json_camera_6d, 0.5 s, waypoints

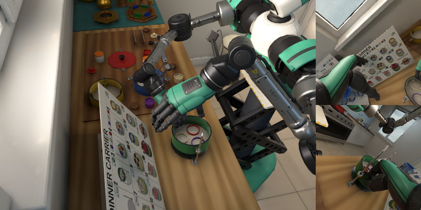R 82 60 947, 24 80 55, 69 26 -68, 0, tips 15 39 124, 20 53 126, 5 51 124, -12 52 122, -27 63 109. L 53 30 632, -2 67 74, 98 -13 15, 96, tips 15 12 123, 21 -106 124, 4 -106 125, -13 -107 122, -28 -104 102. Base. Camera 802, 2 -67 -74
{"right": {"position": [0.082, 0.060, 0.947], "rotation": [0.681, -0.542, 0.492, 0.692, 0.257, -0.675], "gripper": 0.000, "thumb": [0.015, 0.039, 0.124], "index": [0.020, 0.053, 0.126], "middle": [0.005, 0.051, 0.124], "ring": [-0.012, 0.052, 0.122], "little": [-0.027, 0.063, 0.109]}, "left": {"position": [0.053, 0.030, 0.632], "rotation": [-0.195, -0.730, 0.655, 0.981, -0.129, 0.147], "gripper": 0.096, "thumb": [0.015, 0.012, 0.123], "index": [0.021, -0.106, 0.124], "middle": [0.004, -0.106, 0.125], "ring": [-0.013, -0.107, 0.122], "little": [-0.028, -0.104, 0.102]}, "base": [0.000, 0.000, 0.000]}

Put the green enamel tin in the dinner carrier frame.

{"right": {"position": [0.082, 0.075, 0.964], "rotation": [0.682, -0.541, 0.493, 0.691, 0.255, -0.676], "gripper": 0.000, "thumb": [0.017, 0.059, 0.117], "index": [0.020, 0.041, 0.122], "middle": [0.005, 0.048, 0.122], "ring": [-0.012, 0.049, 0.120], "little": [-0.028, 0.062, 0.109]}, "left": {"position": [0.053, 0.030, 0.632], "rotation": [-0.194, -0.730, 0.655, 0.981, -0.129, 0.148], "gripper": 0.096, "thumb": [0.015, 0.012, 0.123], "index": [0.021, -0.106, 0.124], "middle": [0.004, -0.106, 0.125], "ring": [-0.013, -0.107, 0.122], "little": [-0.028, -0.104, 0.102]}, "base": [0.000, 0.000, 0.000]}
